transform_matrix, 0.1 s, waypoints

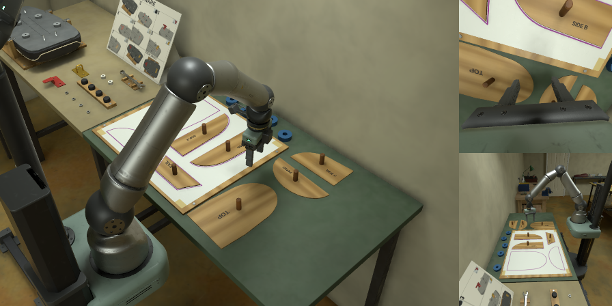R 542 28 104, -3 7 -100, 93 36 0, 64. Base. Camera -247 -821 1119, 48 59 -65, 76 -65 -3
matrix: -0.355 0.934 -0.025 0.542 0.932 0.356 0.071 0.028 0.076 0.002 -0.997 0.104; gripper: 0.064
base: 0.000 0.000 0.000

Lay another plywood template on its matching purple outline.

matrix: -0.345 0.939 -0.005 0.603 0.938 0.345 0.015 -0.034 0.016 0.000 -1.000 0.098
